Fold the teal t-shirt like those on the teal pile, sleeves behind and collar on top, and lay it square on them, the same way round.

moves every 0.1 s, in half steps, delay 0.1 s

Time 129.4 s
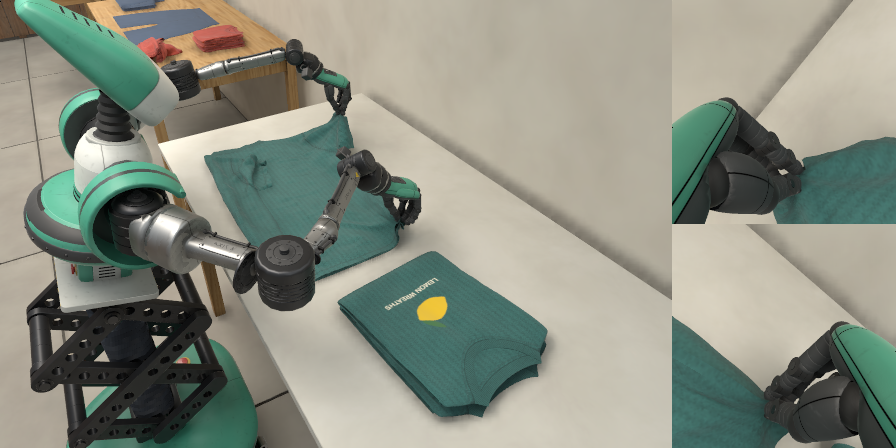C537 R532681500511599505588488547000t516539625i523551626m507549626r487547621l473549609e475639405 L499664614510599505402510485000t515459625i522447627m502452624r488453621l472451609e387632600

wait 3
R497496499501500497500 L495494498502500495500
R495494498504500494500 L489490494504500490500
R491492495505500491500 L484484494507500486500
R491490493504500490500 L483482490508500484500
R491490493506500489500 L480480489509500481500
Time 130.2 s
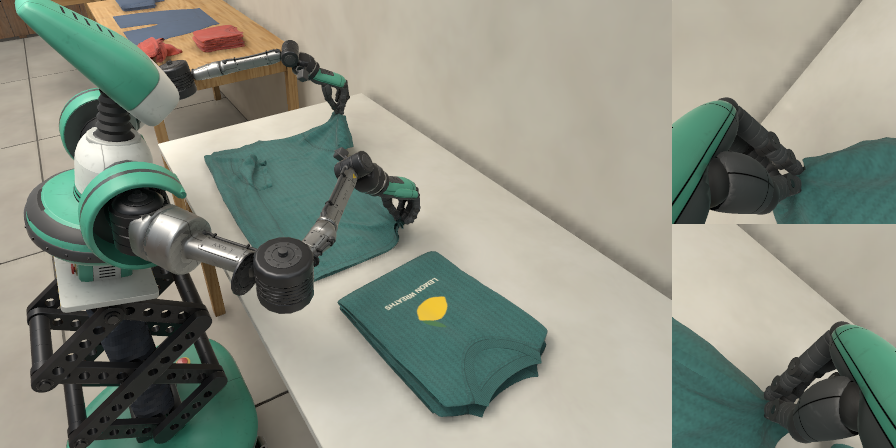C537 R531680500515599508587483546000t516539625i523551626m507549626r487547621l473549609e474639403 L497662613517598509403518485000t515459625i522447627m502452624r488453621l472451609e380633603

R490490496506500489500 L477482488510500478500
R489490494507500486500 L475480487512500477500
R486490493507500486500 L474480485512500477500
R485492491509500485500 L471480484513500475500
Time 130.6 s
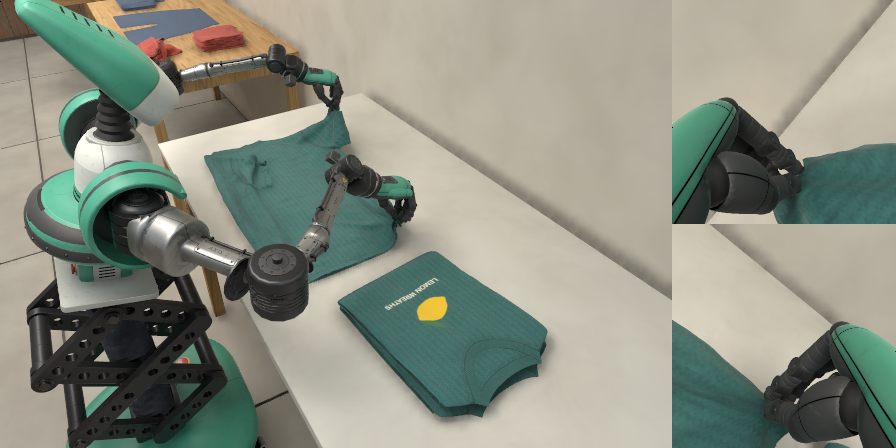C537 R530678499524596512585473545000t516539625i523551626m507548626r487547621l473549609e472640399 L493658611531594517407533487000t515459625i522447627m502452624r488453621l472451609e370634606

R486492493509500485500 L470482485514500472500
R485492491508500484500 L467484483514500472500
R484492492508500484500 L466484482514500470500
R484494492508500484500 L464484481515502470500
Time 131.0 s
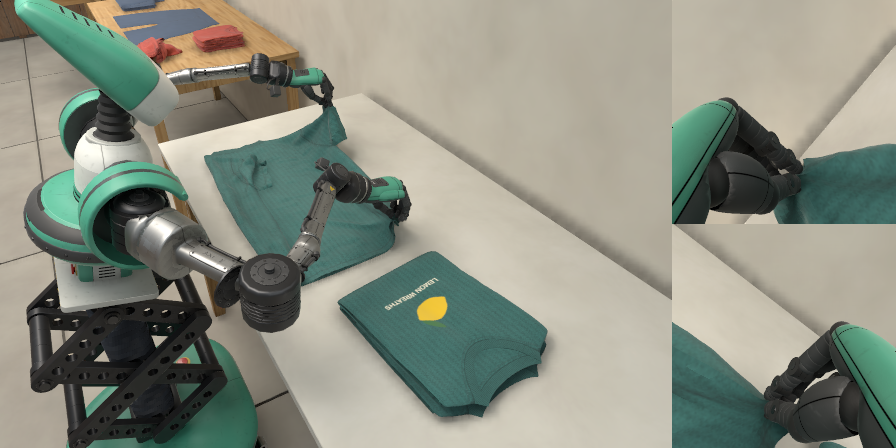C537 R527676497534592518582462543000t516539625i523550626m507548626r487547621l473549609e469641394 L487654608548584526415551491000t515459625i522447627m502452624r488453621l472451609e358637607

R484494492508500484500 L464488481515502470500
R484494492506500484500 L464490482516500471500
R483496490507500486500 L466492482514500472500
R485498491508500488500 L469494483514500472500
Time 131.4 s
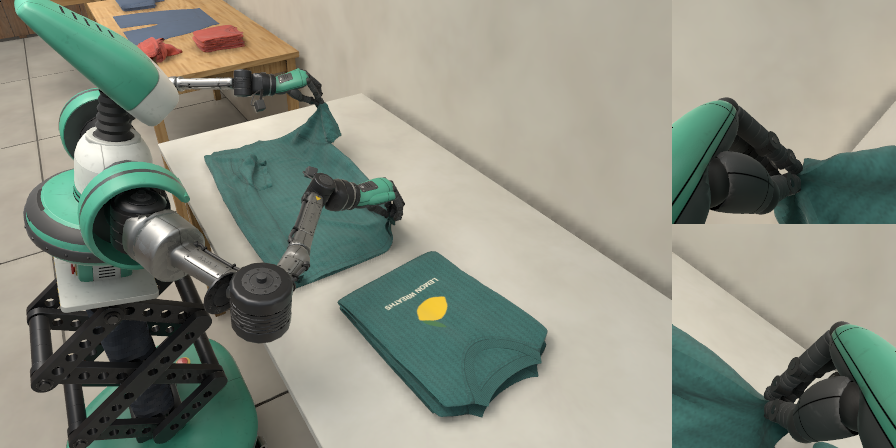C537 R524675496544587523577451541000t516539625i523550626m507548626r487547621l473549609e466641390 L481651605564569534427568498000t515458625i522446627m502452624r488453621l472451609e347640606

R485500491506500489500 L469494483513500475500
R486500493506498489500 L471496484514500477500
R486500493504500490500 L473496487512500477500
R489498494504500490500 L476500489511500480500
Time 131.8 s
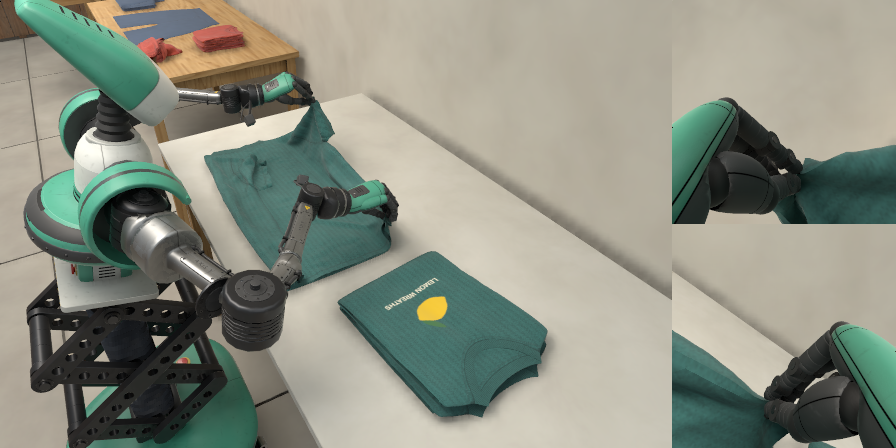C537 R521675494550582527572443539000t516539625i523550626m507548626r487547621l473549609e463642387 L475650602574554540440580505000t515458625i522446627m502452624r488453621l472451609e341641605

R490498496505500491500 L478498490509500481500
R491500495504500494500 L480500489508500484500
R491500495504500494500 L483500490507500486500
R492500497502500495500 L485500491506500489500
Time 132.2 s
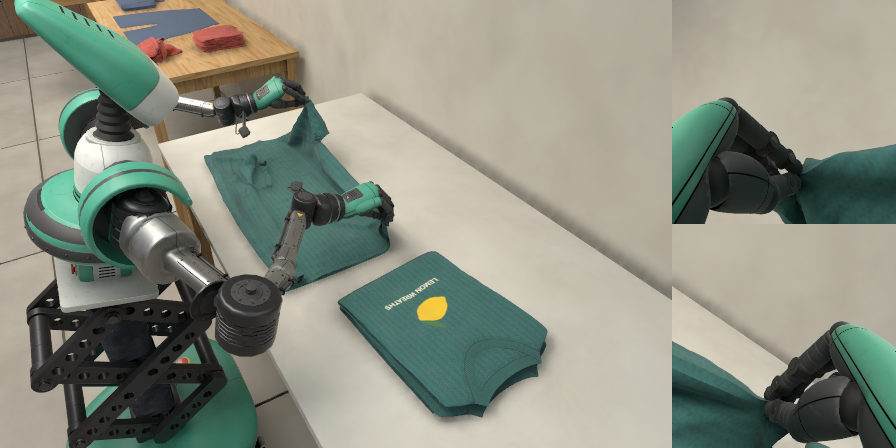C537 R520674493555578529569438537000t516539625i523550626m507548626r487547621l473549609e462642386 L471649599580542543450586510000t515458625i522446627m502452624r488453621l472451609e337641604

R495500498502500495500 L489500494505500491500
R497500499 L494500496502500495500
hold
hold
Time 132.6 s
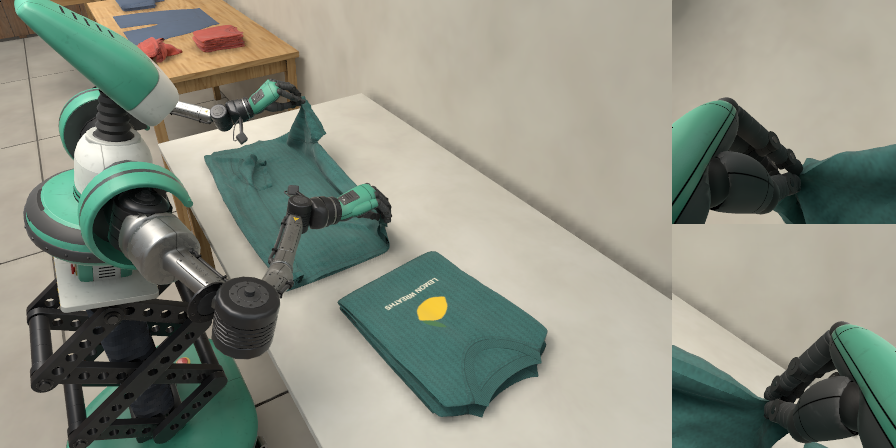C537 R519674493557576530567435536000t516538625i523550626m507548626r487547621l473549609e461643385 L469649598582536544455588512000t515458625i522446627m502452624r488453621l472451609e337641603

hold
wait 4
R503500501 L503500501 B498500500
R505500502 L506500504 B496500500
R509498505 L509498505 B495500500
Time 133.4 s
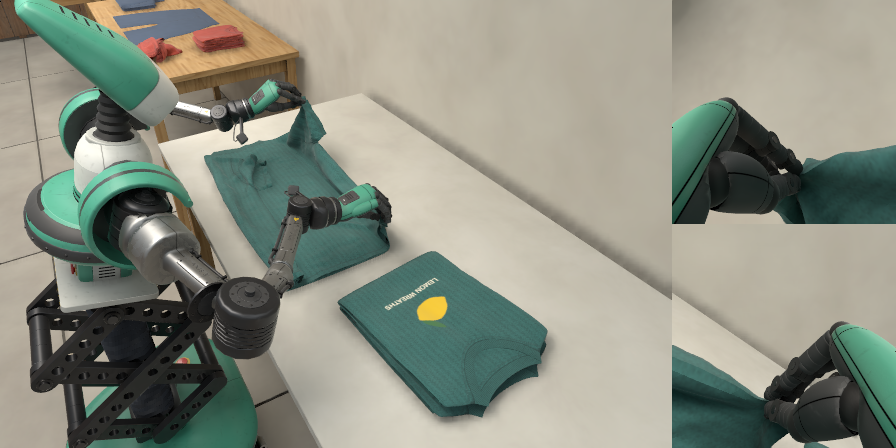C537 R519675493557577530568436536000t516538625i523550626m507548626r487547621l473549609e461643385 L469650598582536544455588512000t515458625i522446627m502452624r488453621l472451609e337642603

R511496506e508496510 L509496505 B493500500
R515498509e510492509 L514498507 B491500500
R518498507e508498510 L517500510 B490500500
R518498507 L517498510 B489500500
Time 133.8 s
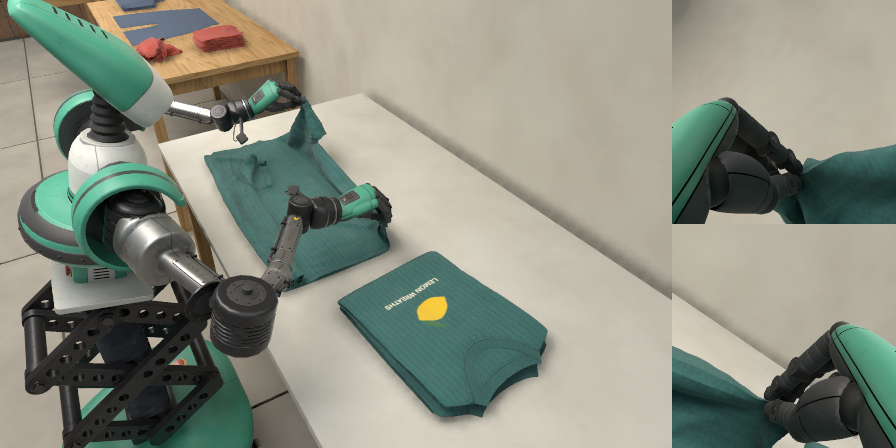C537 R519674493557576530568436536000t516538625i523550626m507548626r487547621l473549609e460642386 L469649598582536544455588512000t515458625i522446627m502452624r488453621l472451609e336643602

R522500510 L522500510 B487500500
R525500513 L524500511 B486500500
R525498513 L525498513502500499500e524504505 B485500500
R526498515 L528498514 B484500500
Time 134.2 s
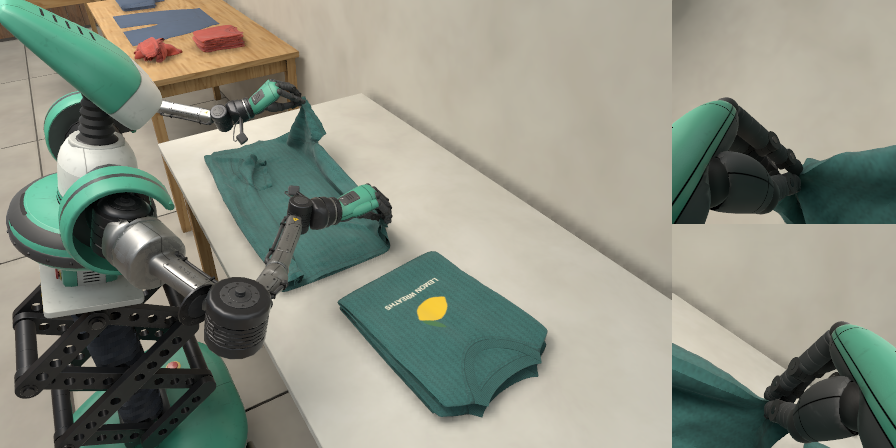C537 R519674493557576530568436536000t516538625i523550626m507548626r487547621l473549609e457643386 L469649598582536544455588512000t515458625i522446627m502452624r488453621l472451609e336645600

R528500514 L530500515 B483500500
R530496515 L528498514 B483500500
R530498515 L529498516 B482500500
R530498515 L530500515 B482500500
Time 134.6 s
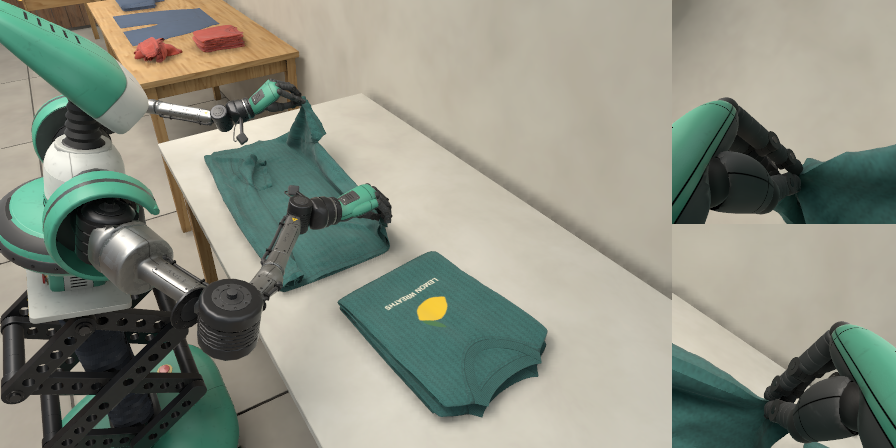C537 R519674493557577530568436536000t516538625i523550626m507548626r487547621l473549609e454645387 L469649598582536544455588513000t515458625i522446627m502452624r488453621l472451609e335647598

R530498515e513496521 L530500515 B482500500
R530498515 L529498516 B483500501
R530498515 L529498516 B483500501
R528502514 L528500514 B483500500
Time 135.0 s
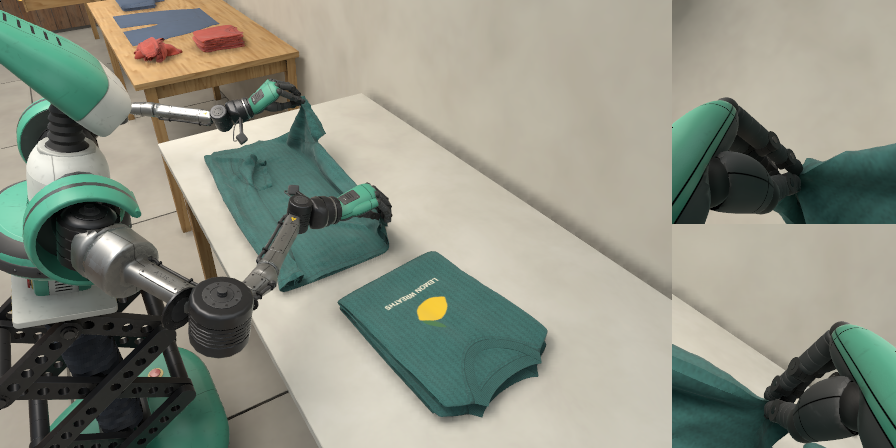C537 R519674493557577530568436536000t516538625i523550626m507548626r487547621l473549609e450645388 L469649599582536544455588513000t515458625i522446627m502452624r488453621l472451609e334648594

R528498514 L528498514 B483500500
R525498513 L527498513 B485500500
R523498512 L524498511 B486500500
R523500512 L523500512 B487500500
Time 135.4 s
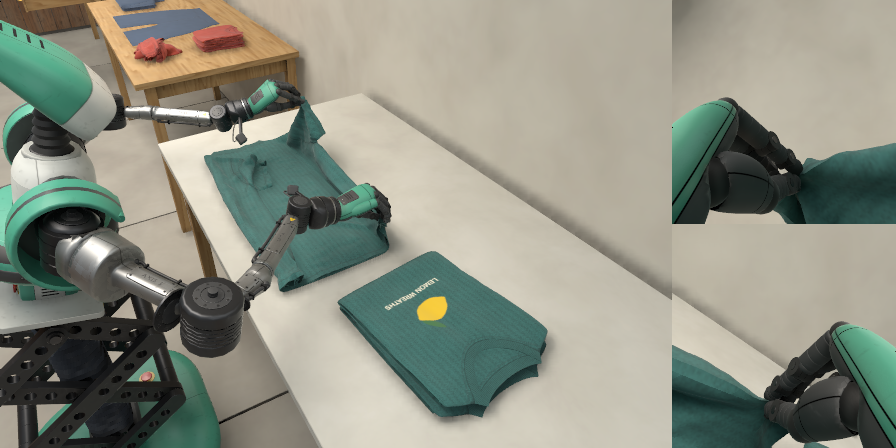C537 R518674493557577530568436536000t516538625i523550626m507548626r487547621l473549609e447645389 L469649598582536544455588513000t515458625i522446627m502452624r488453621l472451609e333650591

R520500511 L520500511 B488500500
R516498508 L515498509 B490500500
R513498505 L514500507 B492500500
R513498505 L511500506 B493500500
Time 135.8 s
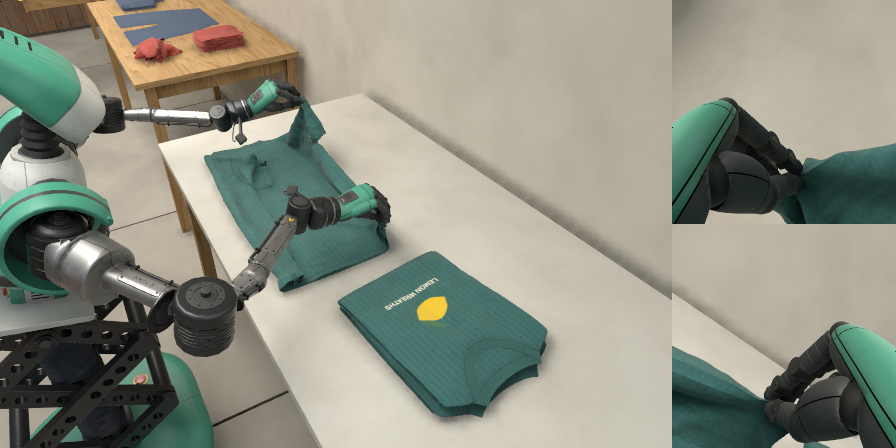C537 R518674493557576530568436536000t516538625i523550626m507548626r487547621l473549609e444646389 L468649598582536544455588513000t515458625i522446627m502452624r488453621l472451609e333651588

R509498505 L509500505 B495500500
R505500502 L505498502 B496500500
hold
R501500502
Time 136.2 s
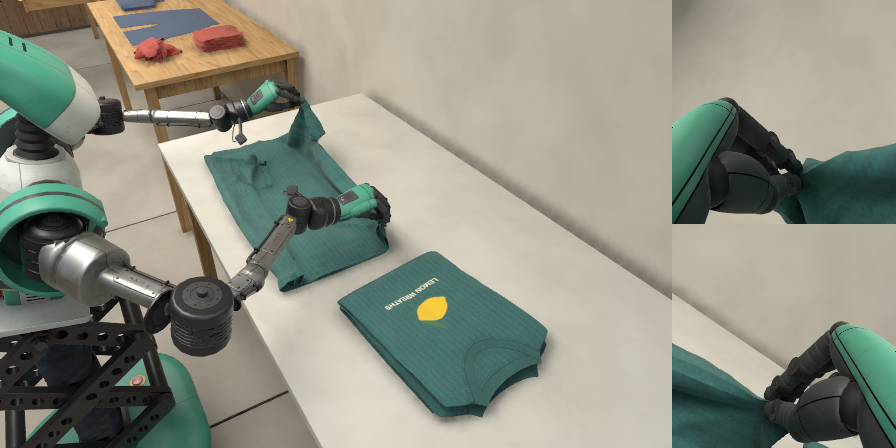C537 R518674493557576530567436536000t516538625i523550626m507548626r487547621l473549609e443646390 L468649598582536544455588513000t515458625i522446627m502452624r488453621l472451609e333652587

L500500500
hold
hold
R499498498
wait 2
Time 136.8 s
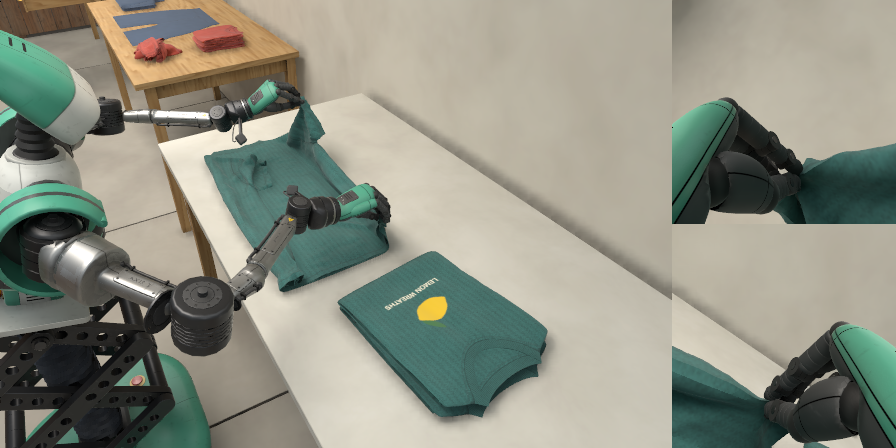C537 R518674493557576530567436536000t516538625i523550626m507548626r487547621l473549609e443646390 L468649598582536544455588513000t515458625i522446627m502452624r488453621l472451609e333652587

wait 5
R497500497501500497500 L491500495
R493500494 L483500490501500497500
R489500494502500495500 L475500487503500497500
R488500492504500494500 L470500486502500495500
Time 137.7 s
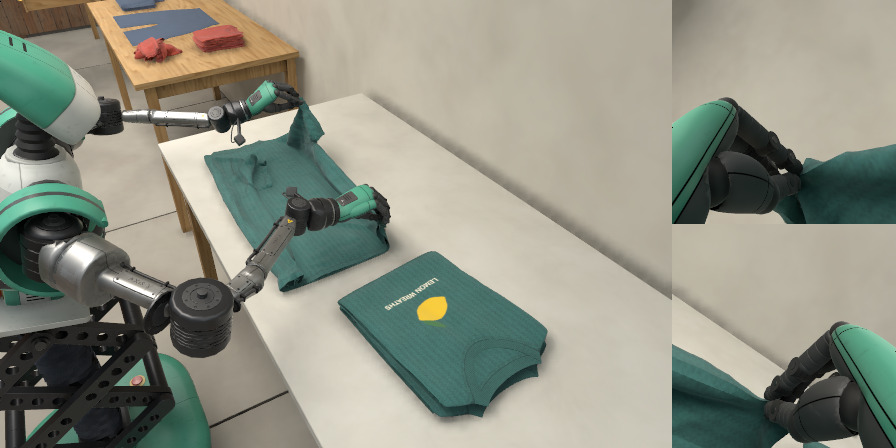C537 R518674492558576531567434536000t516538625i523550626m507548626r487547621l473549609e443647389 L466650597583535544456589513000t515458625i522446627m502452624r488453621l472451609e330652588

R485502491504500494500 L465502484503500497500
R483502490504500494500 L462506481501502497500
R482504488502500495500 L459506480501500497500
R482506488502500495500 L457508479
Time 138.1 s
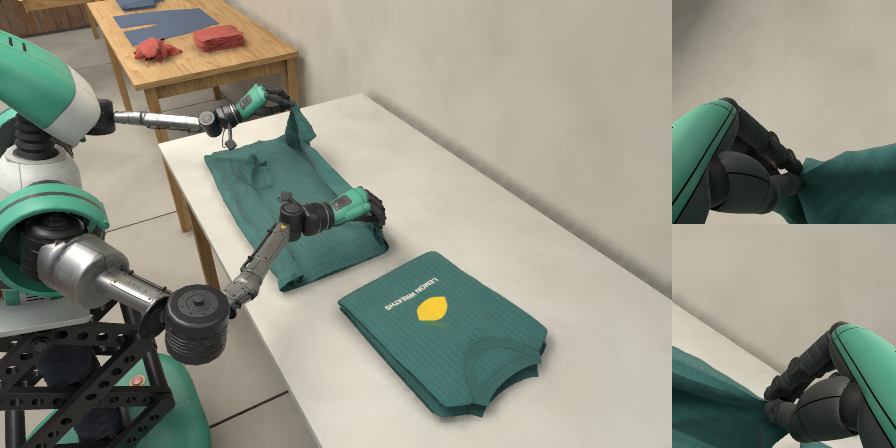C537 R515675491561572533564431534000t516538625i523550626m507548626r487547621l473549609e441648386 L459650594584532544458589514000t515458625i522446627m502452624r488453621l472451609e323651588

R483506490 L454512478
R482508488501500497500 L452516479
R482506488501500497500 L455522480499500503500
R480508489 L455526480498500505500
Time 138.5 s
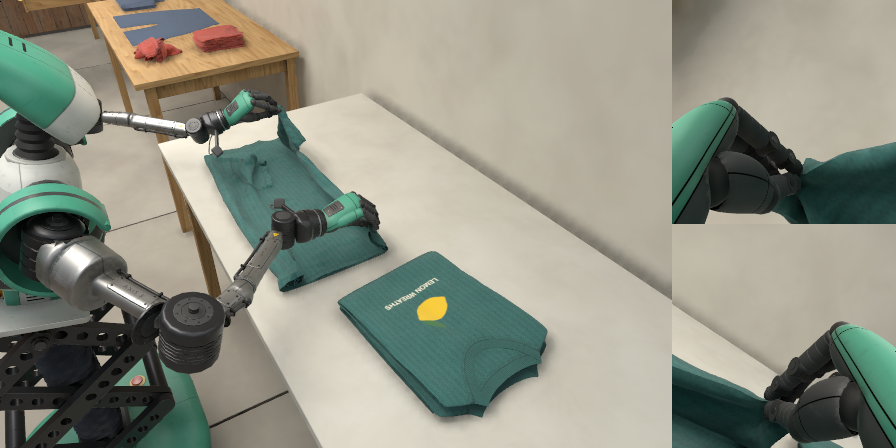C537 R511676488563570533562429533000t516538625i523550626m507548626r487547621l473549609e439649383 L450653590584532545458590514000t515458625i522446627m502452624r488453621l472451609e315649588

R483510490 L459528480498500505500
R484512492 L462528481496500506500
R486512493 L467528483497502508500
R487510495 L470526485495502509500
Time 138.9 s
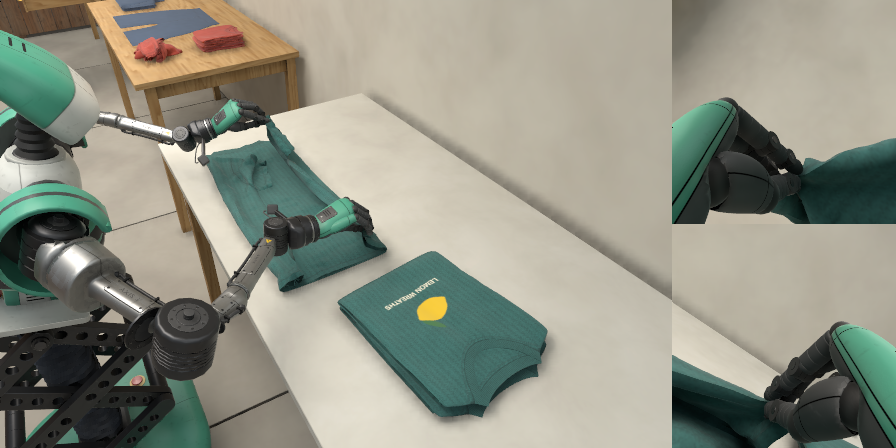C537 R508678486563570533562429533000t516538625i523550626m507548626r487547621l473549609e438649381 L442659586582536544455588512000t515458625i522446627m502452624r488453621l472451609e309647587

R491508493 L473526487495500509500
R491508495499500503500 L476524489495500509500
R492508497 L481522491495500509500
R493506499 L486518493497500508500
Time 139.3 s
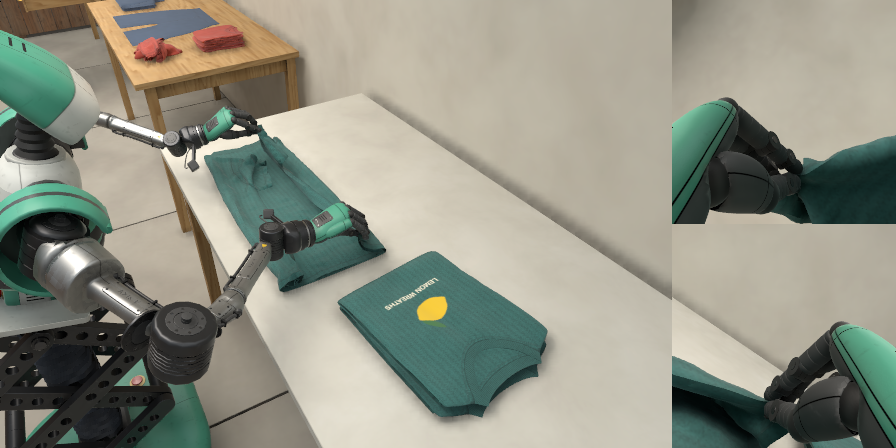C537 R506680485562571533563429533000t516538625i523550626m507548626r487547621l473549609e437650380 L436664583580542542449586510000t515458625i522446627m502452624r488453621l472451609e305644586

R497504497 L491510495498500505500
hold
hold
hold
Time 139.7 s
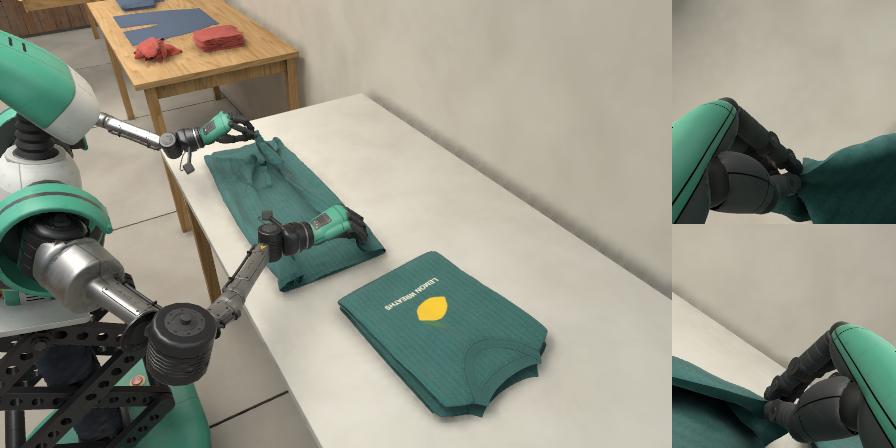C537 R505681485562571533563430533000t516538625i523550626m507548626r487547621l473549609e437650379 L435667582579545542447584509000t515458625i522446627m502452624r488453621l472451609e304644586

hold
hold
L501498502
hold
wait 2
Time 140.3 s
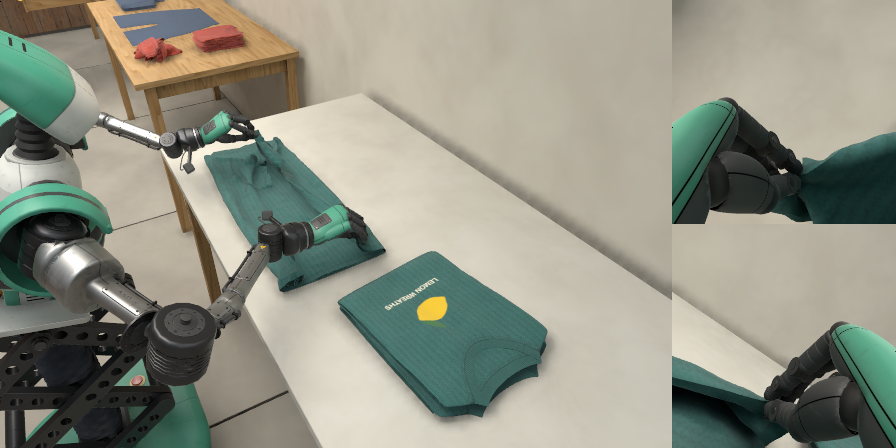C537 R505681485562571533563430533000t516538625i523550626m507548626r487547621l473549609e437650379 L435666583579545542447584509000t515458625i522446627m502452624r488453621l472451609e304644586

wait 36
L500500500
R497502499 L497504499499500503500
R497502499498500501500 L494506496498500505500
R497504497 L494508496496500506500
R497502497499500503500 L494508496496500506500
R497504497 L494508496498500505500
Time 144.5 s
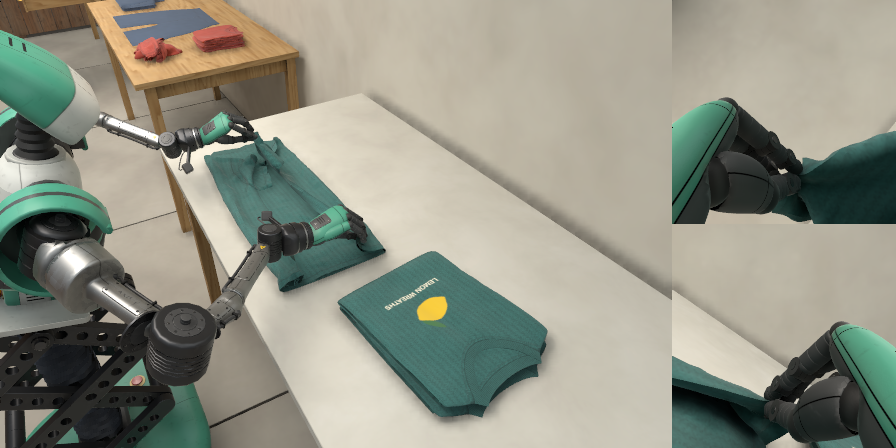C537 R505682485562572533563430534000t516538625i523550626m507548626r487547621l473549609e437650379 L434668582577549541444583507000t515458625i522446627m502452624r488453621l472451609e304643586

R497504499 L492508497498500505500
R497504499498500501500 L493508499496500506500
R497504499 L495508498496500506500
R497502499499500503500 L495508498498500505500
